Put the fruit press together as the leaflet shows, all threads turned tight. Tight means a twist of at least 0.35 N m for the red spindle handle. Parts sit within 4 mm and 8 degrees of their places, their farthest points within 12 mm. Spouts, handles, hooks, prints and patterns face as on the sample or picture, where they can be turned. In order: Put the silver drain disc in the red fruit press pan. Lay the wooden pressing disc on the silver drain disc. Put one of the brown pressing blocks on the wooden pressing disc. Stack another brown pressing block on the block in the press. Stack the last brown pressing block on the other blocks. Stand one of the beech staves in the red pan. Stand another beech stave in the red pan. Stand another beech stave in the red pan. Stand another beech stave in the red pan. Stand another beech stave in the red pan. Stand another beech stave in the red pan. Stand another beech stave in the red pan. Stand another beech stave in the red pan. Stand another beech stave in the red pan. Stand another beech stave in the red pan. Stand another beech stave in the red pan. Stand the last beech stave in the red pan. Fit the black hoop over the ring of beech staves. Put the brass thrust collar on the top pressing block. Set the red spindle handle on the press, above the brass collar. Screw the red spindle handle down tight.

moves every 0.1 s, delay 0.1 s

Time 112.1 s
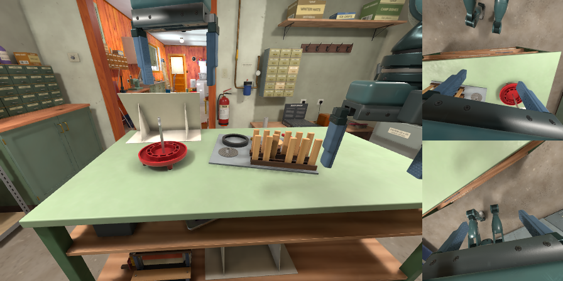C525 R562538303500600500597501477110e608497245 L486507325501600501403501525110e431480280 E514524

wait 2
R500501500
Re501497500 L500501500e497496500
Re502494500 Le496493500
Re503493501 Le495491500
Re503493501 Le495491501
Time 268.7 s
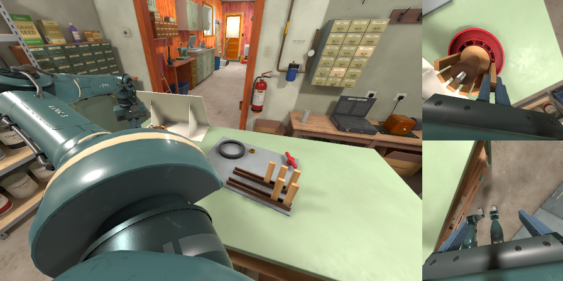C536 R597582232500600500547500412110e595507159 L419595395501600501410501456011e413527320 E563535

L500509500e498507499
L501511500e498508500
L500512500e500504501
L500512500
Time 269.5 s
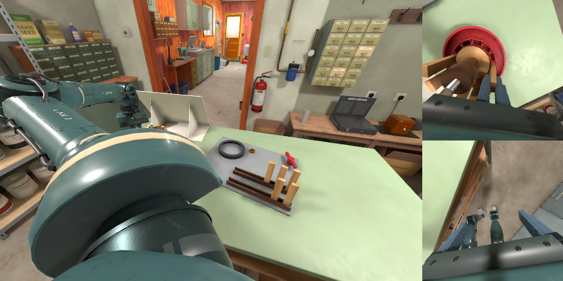C536 R597582232500600500547500412110e595507159 L419602395501600501410501456011e413530321 E563535

hold
hold
L500500500500500500511
hold
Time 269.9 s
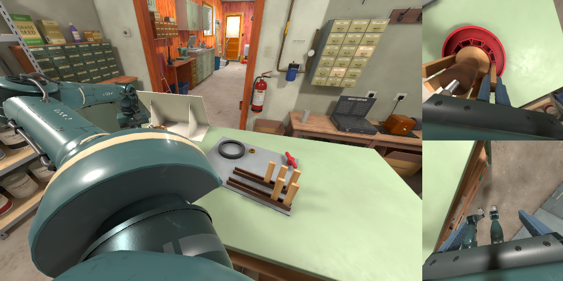C536 R597582232500600500547500412110e595507159 L419603395501600501410501456011e413530321 E563535

hold
hold
hold
hold
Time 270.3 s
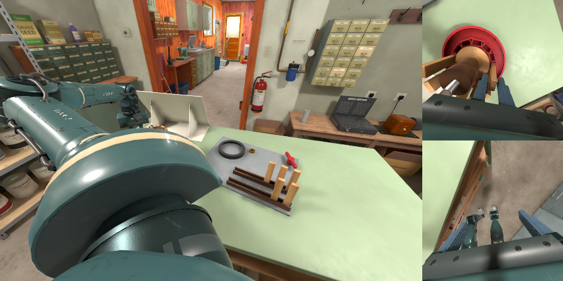C536 R597582232500600500547500412110e595507159 L419603395501600501410501456022e413530321 E563535

hold
hold
L500495500
L501489499
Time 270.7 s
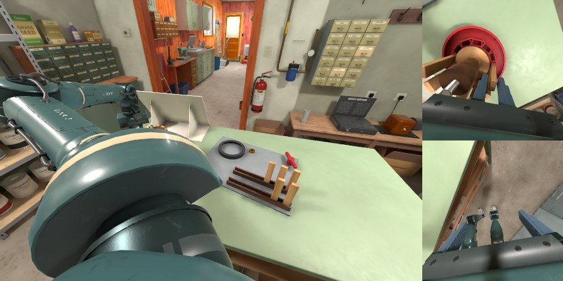C536 R597582232500600500547500412110e595507159 L419603395501600501410501456022e413530321 E563535

L505483495
L512480490500498500500
L525485482500496500500
L538493476500494500500
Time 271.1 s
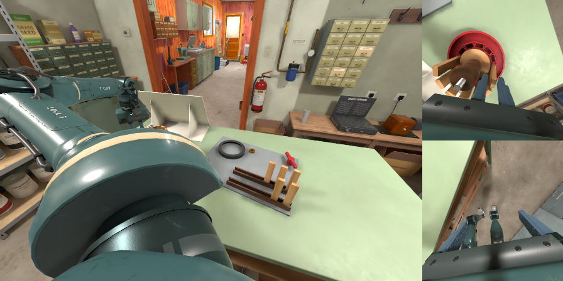C536 R597582232500600500547500412110e595507159 L422596392501600501411501455022e412527319 E563535

L548498477500493500500e499492494
L556500481500493500508e502495502
L560501484500493500500e507496511
L560501486499492500500e510498517
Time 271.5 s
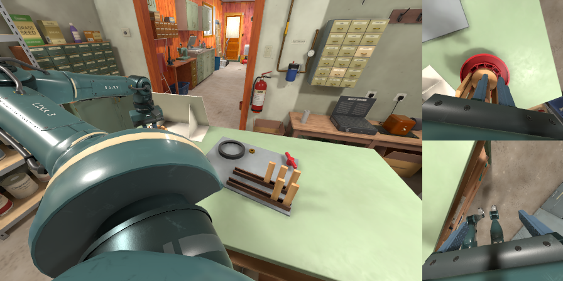C536 R597583232500600500547500412110e596507160 L443594383500600501415501447022e411523316 E563535

L560501487499492499500e512501521
L561501487500492499500e515503525
L561501487500492500500e518507529
L561501486500493500500
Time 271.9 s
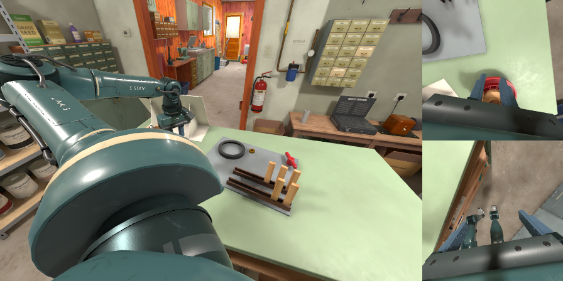C536 R597583232500600500547500412110e596507159 L470595377501600501422501437030e417523325 E563535

L560501486500493499500
L560501487500492499500
L560501487500492500500
L561501486500492500500
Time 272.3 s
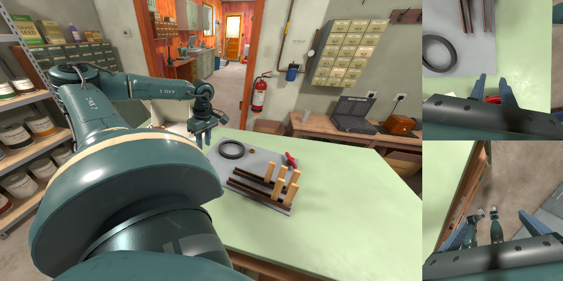C536 R597583232500600500547500412110e596507159 L496595370501600500430501429030e428529340 E563535

L561501487500492499500
L561501487500492499500
L560501487500493500500
L560501487500493500500e560534515
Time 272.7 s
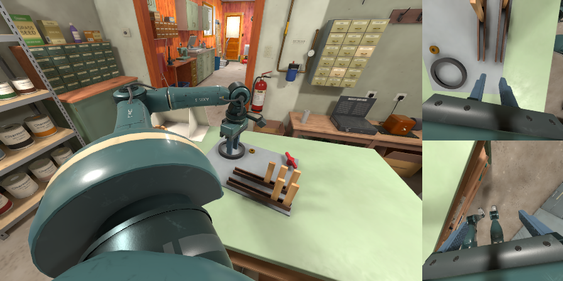C536 R597583232500600500547500412110e596507159 L524595364501600500439500421030e449546354 E563535

L560502486500493500500e562525509
L556502487500493500500
L545506489500495499500
L531509493501497499500
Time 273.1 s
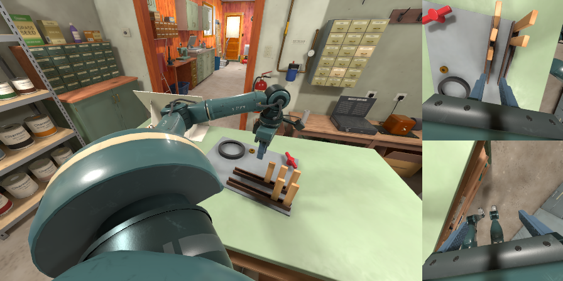C536 R597583232500600500547500412110e595507159 L550596358500600499448499414030e476558359 E563535

L516509496501498499500
L505507498
L500504500500500500500
hold
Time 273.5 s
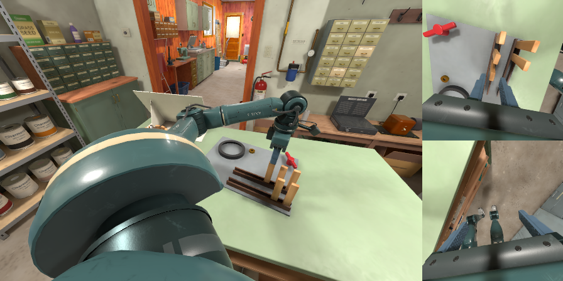C536 R597583232500600500547500412110e595507159 L558599356501600500451500413030e484561358 E563535

hold
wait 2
L500502500500500500489
L500506501
L500511501
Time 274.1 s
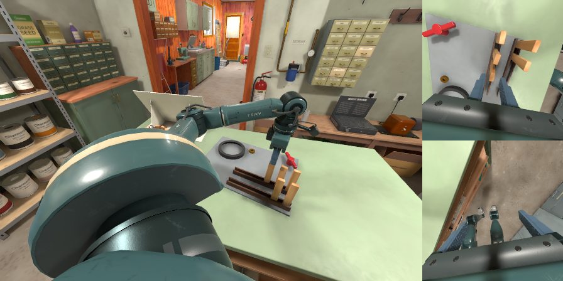C536 R597583232500600500547500412110e596507159 L558600356501600500451500413028e484561358 E563535

L500514500
L499516500
L500516500
L500513500
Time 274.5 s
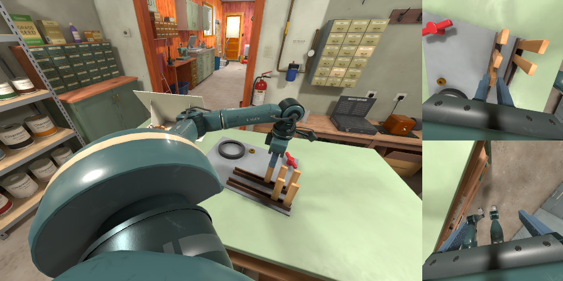C536 R597583232500600500547500412110e595507159 L558606356501600500451500413019e484563358 E563535

L500508500
hold
L500501500
L500500500500500500481
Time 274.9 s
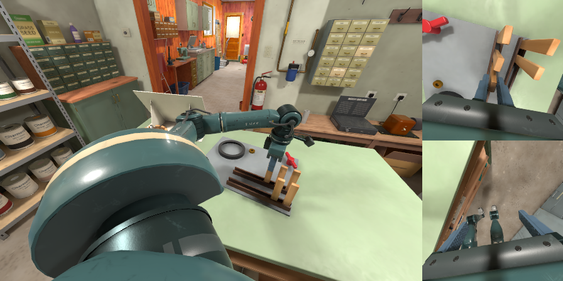C536 R597583232500600500547500412110e595507159 L558610357501600500451500413019e483564357 E563535

hold
hold
hold
hold
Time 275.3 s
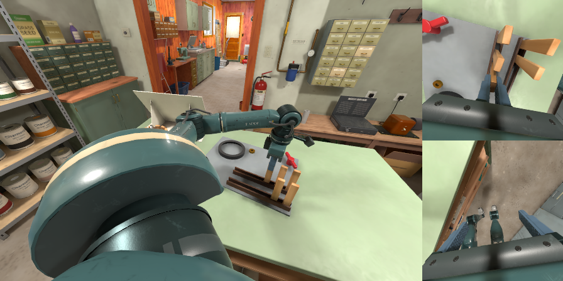C536 R597583232500600500547500412110e596507159 L558610357501600500451500413011e483564357 E563535

hold
L500494500
L500487500
L499478500
L495472501
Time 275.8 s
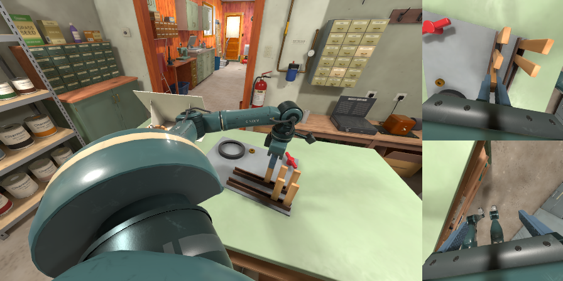C536 R597583232500600500547500412110e596507159 L558606357501600500451500413011e483564357 E563535

L483474504
L469481506
L454489509499501500500
L444495511499502500500
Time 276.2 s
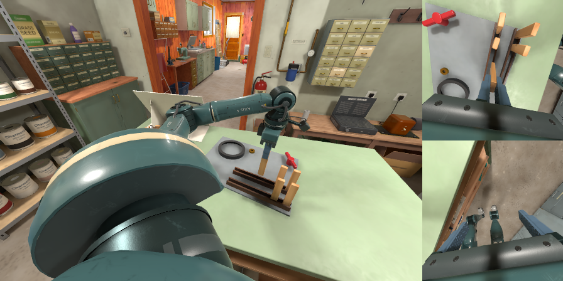C536 R597583232500600500547500412110e595507159 L548596359501600500451500413011e477559359 E563535

L440497512
L440496512500501500500
L439496512
L439497512500501501500
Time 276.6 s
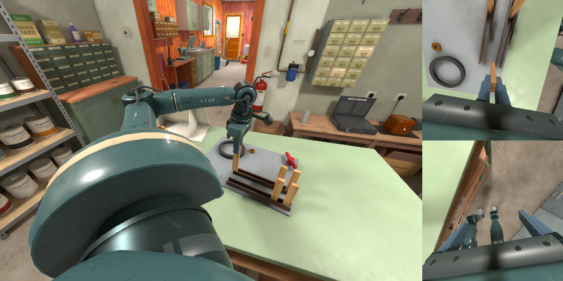C536 R597583232500600500547500412110e596507159 L521594364502600500449501414011e450546354 E563535

L439497512e453461466
L438497513500501500500e458467462
L439497513
L439496512500501500500
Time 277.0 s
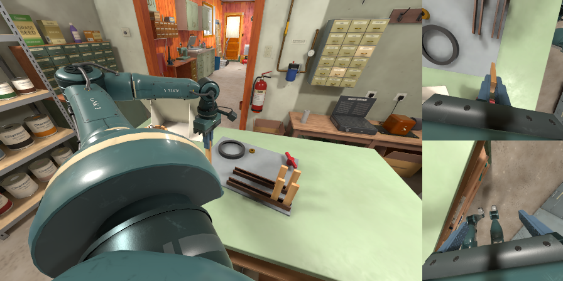C536 R597582232500600500547500412110e596507159 L494593369502600500448501415011e428529339 E563535

L439496512
L439497513500501501500
L439497513500502501500e482496471
L439497512
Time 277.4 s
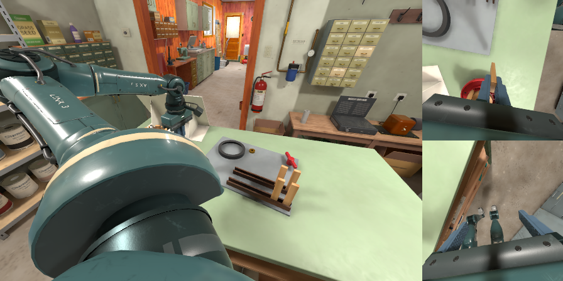C536 R597582232500600500547500412110e595507159 L467591375501600500446501416011e417520323 E563535

L438497512500501501500
L440497512500501501500
L445499514
L450502516500501500500
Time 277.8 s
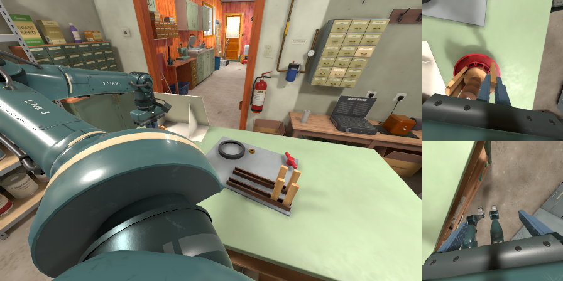C536 R597583232500600500547500412110e595507159 L440590381501600501445501416011e411520313 E563535

L462507517
L476510516500501501500e501511510
L489509512
L496506507
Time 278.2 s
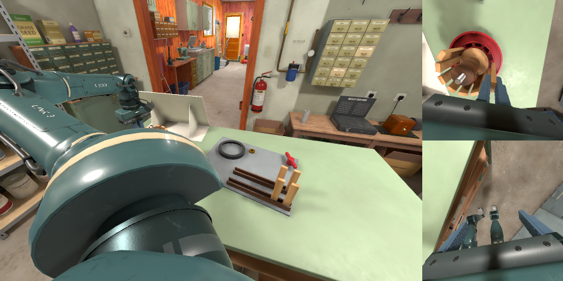C536 R597583232500600500547500412110e596507159 L425594387501600500444501417011e410524314 E563535

L499503503
hold
L500500500
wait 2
L500502500
L500504500
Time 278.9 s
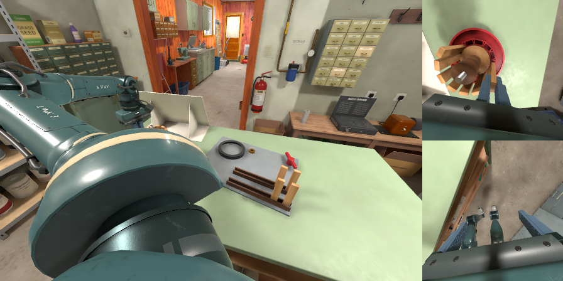C536 R597583232500600500547500412110e596507159 L424595389500600501444501417011e411525316 E563535

L501507500
L501509500
L500509500
L500509500
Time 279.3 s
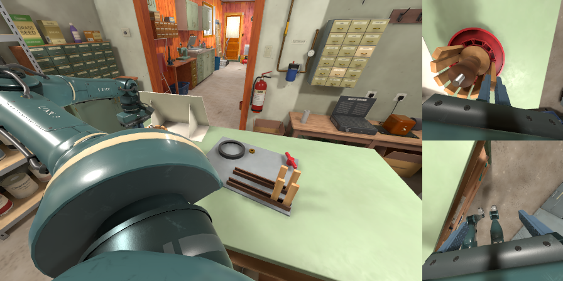C536 R597583232500600500547500412110e596507159 L424598389500600500444501417010e411526316 E563535

L500510500
L500510500
L500507500
L500504499
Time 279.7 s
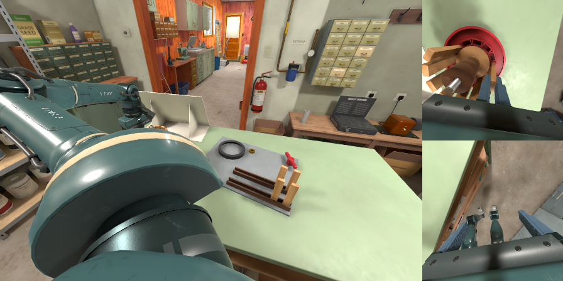C536 R597583232500600500547500412110e596507159 L424602389500600500444501417010e411527317 E563535

L500502499
L500502500
hold
hold
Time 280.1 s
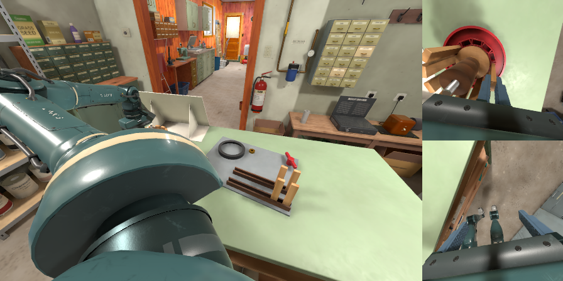C536 R597583232500600500547500412110e595507160 L424603389500600501444501417010e411527317 E563535

L500500500500500500500
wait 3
L500500500500500500512
hold
hold
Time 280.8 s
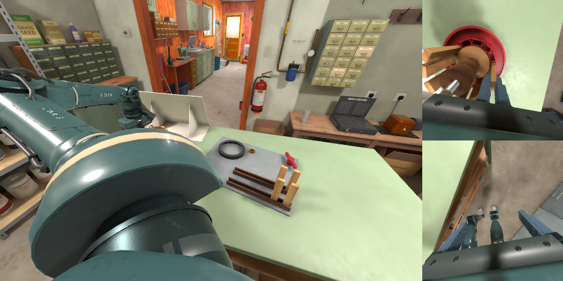C536 R597583232500600500547500412110e596507159 L424603389500600501444501417012e411527317 E563535

hold
hold
hold
hold
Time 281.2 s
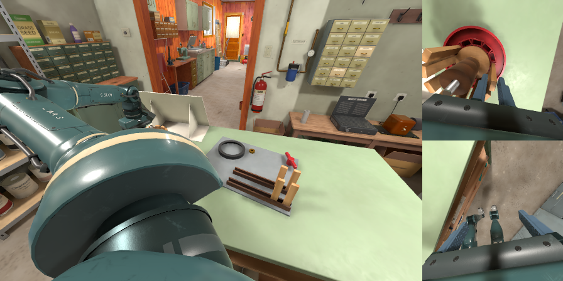C536 R597583232500600500547500412110e596507159 L424603389500600501444501417022e411527317 E563535

L500496500
L501490500
L507484498
L515481496
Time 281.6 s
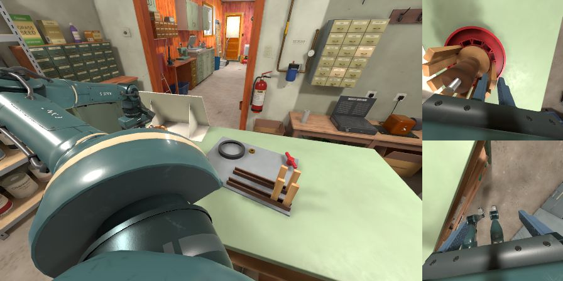C536 R597583232500600500547500412110e596507159 L425601389500600501444501417022e411526317 E563535

L530485493
L545492489500499500500
L555498487
L559500486500499500508e507499512
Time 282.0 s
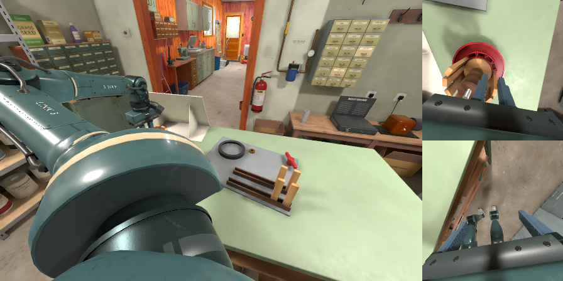C536 R597583232500600500547500412110e596507159 L437595386500600501444501417022e412522316 E563535

L561501485500499499500e509501516
L561501485500499499500e511503520
L561501485e515506525
L559501486499498500500e518508528
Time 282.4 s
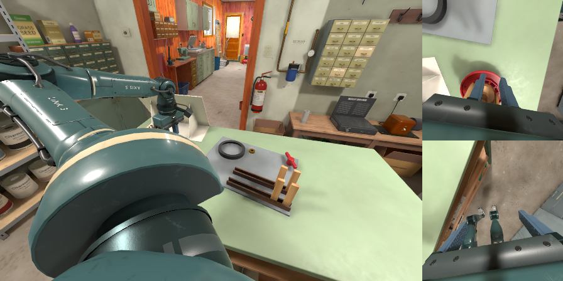C536 R597583232500600500547500412110e596507159 L464595379501600501446501416030e416522323 E563535

L560501485e521513531
L559501485
L560501483500499499500
L559501481
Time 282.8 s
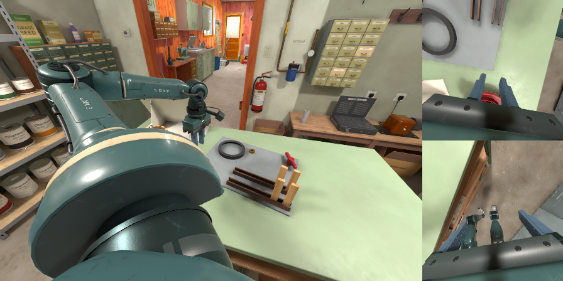C536 R597583232500600500547500412110e596507159 L491595372500600500447500415030e426528337 E563535

L557501478500499500500
L556501476500498500500
L556501474
L555500472
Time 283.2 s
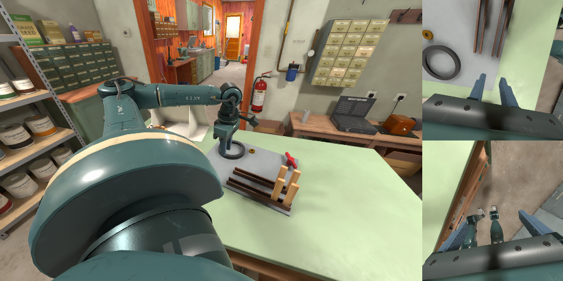C536 R597583232500600500547500412110e596507159 L517595362500600499449500414030e442541351 E563535

L553500470500499499500
L552501467e557526510
L550501466500499500500
L548502468
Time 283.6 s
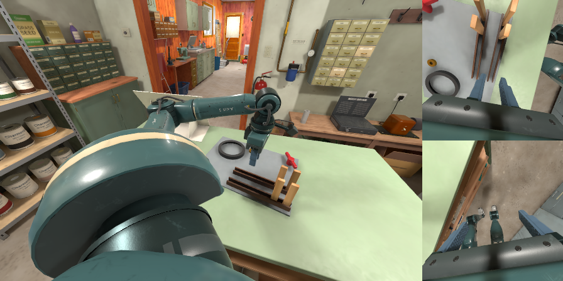C536 R597583232500600500547500412110e596507159 L541595349501600499450500413030e467556358 E563535

L538506473500499500500
L526509481e528502497
L513509491e512497499
L505507497
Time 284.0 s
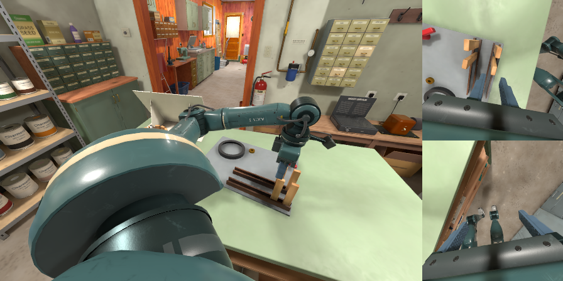C536 R597583232500600500547500412110e595507159 L557598337500600499451499413030e487561358 E563535

L501504499
hold
hold
hold
hold
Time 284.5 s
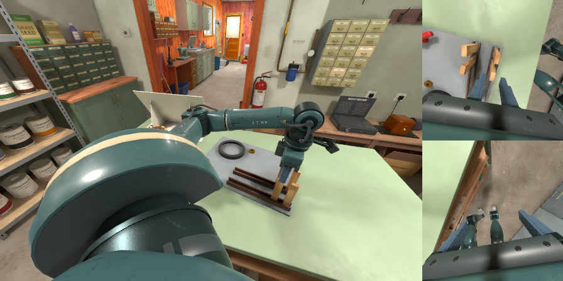C536 R597583232500600500547500412110e596507159 L559600336501600499451500413030e488561358 E563535

L500503500500500500489
L500506500
L500510500
L500514500500501500500
L500516500
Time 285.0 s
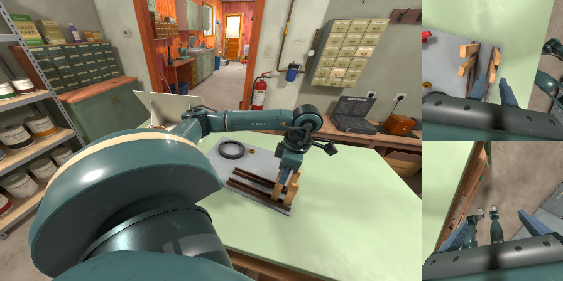C536 R597583232500600500547500412110e596507159 L559602336501600499451499413030e488562357 E563535

L500516500
L500512500
L500508500
L500504500
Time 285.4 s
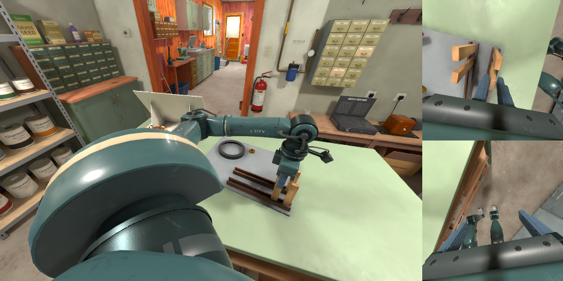C536 R597583232500600500547500412110e595507159 L559609336500600499451499413019e487564357 E563535

hold
hold
L500500500500500500481
hold
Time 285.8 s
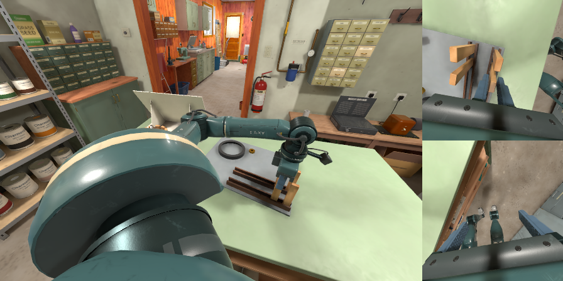C536 R597583232500600500547500412110e596507159 L559610336501600499451499413019e487564357 E563535

hold
hold
hold
hold
L500494500
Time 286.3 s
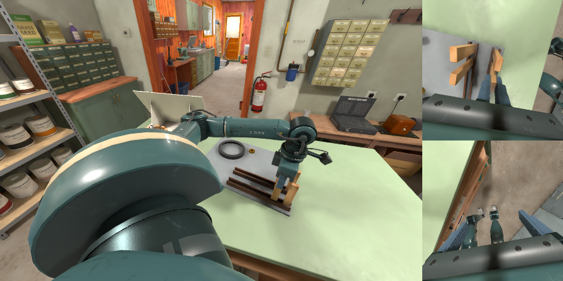C536 R597583232500600500547500412110e596507159 L559610336500600499451499413011e487564357 E563535

L500487500
L499478501
L496473503500499500500
L486475509500498500500
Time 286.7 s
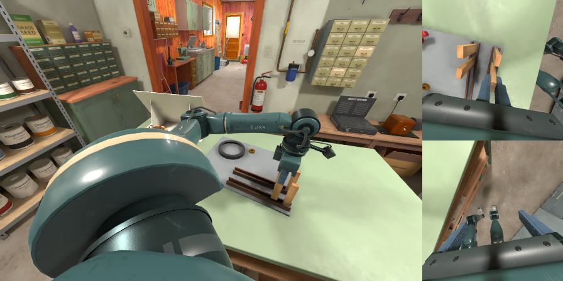C536 R597583232500600500547500412110e595507159 L559603336501600499451500413011e487562357 E563535

L475480517500497500500
L463488527500496500500
L454494533500495500500
L449497533500494500500
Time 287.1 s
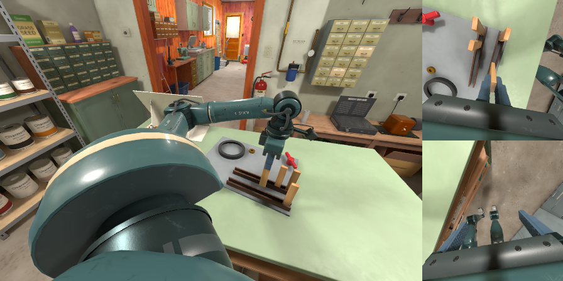C536 R597583232500600500547500412110e595507159 L545595346501600499456500410011e476557359 E563535

L448497532500494500500
L447497530500494501500
L445497528500494501500
L443497526500494500500
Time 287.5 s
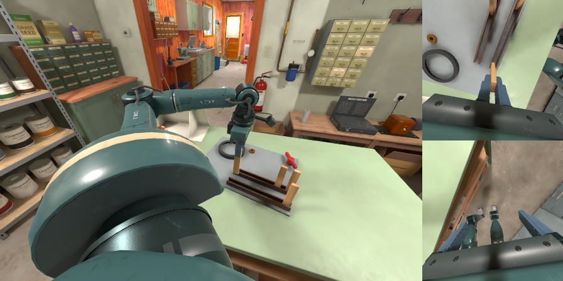C536 R597583232500600500547500412110e596507159 L522594360501600500464500407011e450546355 E563535

L443497524500494500500e454471470
L442497522500494500500e461475468
L442497520500494500500
L440497517500493501500
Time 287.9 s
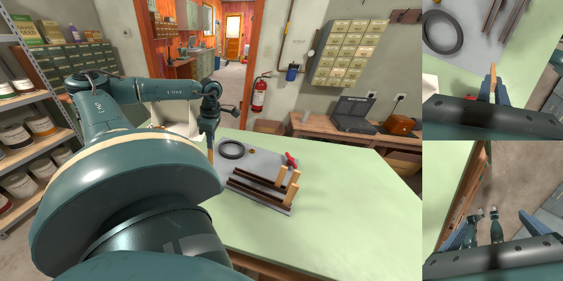C536 R597583232500600500547500412110e596507159 L496593370502600500473500404011e429533341 E563535

L440497514500493501500
L440497513500494500500
L440497513500494500500e480493469
L440497513500494501500e484497474
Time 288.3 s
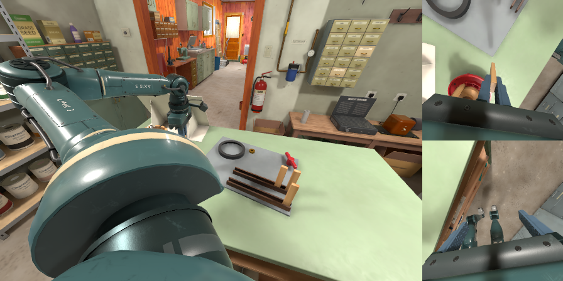C536 R597583232500600500547500412110e596507159 L470591377502600500482500402011e417524326 E563535

L440497513500494501500e487498477
L443499513500495501500e491499483
L448502512500496501500e494502489
L459506511
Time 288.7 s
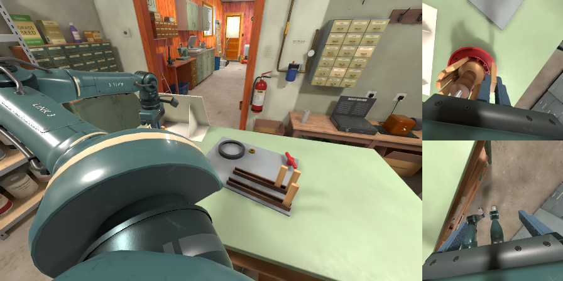C536 R597583232500600500547500412110e596507159 L443591383501600500491500400011e411524316 E563535

L471510510501499500500
L484509506
L493506503
L498503501
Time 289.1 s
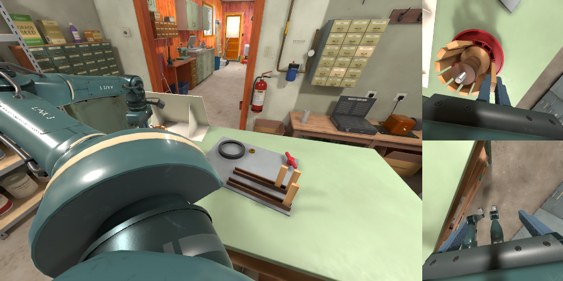C536 R597582232500600500547500412110e596507159 L432594386501600501492501400011e410525314 E563535

hold
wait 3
L500502500
L500504500
L501507500
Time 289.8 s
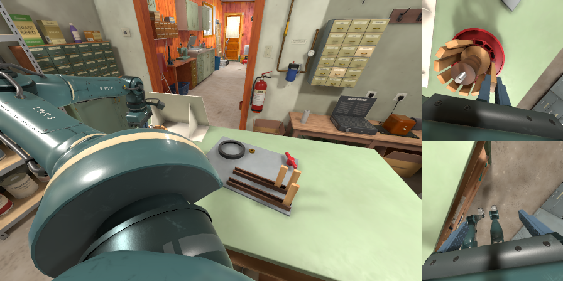C536 R597583232500600500547500412110e595507159 L432595386501600501492501400011e410526315 E563535

L501509500
L500509500
L500509500
L500510500
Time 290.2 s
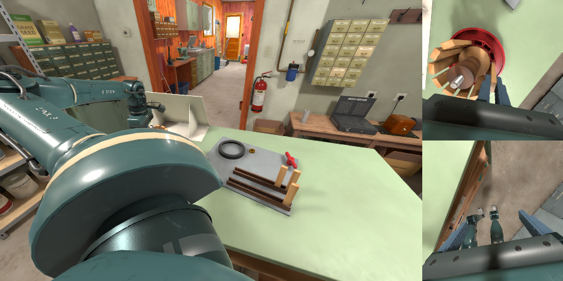C536 R597583232500600500547500412110e595507159 L432599386501600501492501400011e410526315 E563535

L500510500
L500507500
L500504500
L500502500
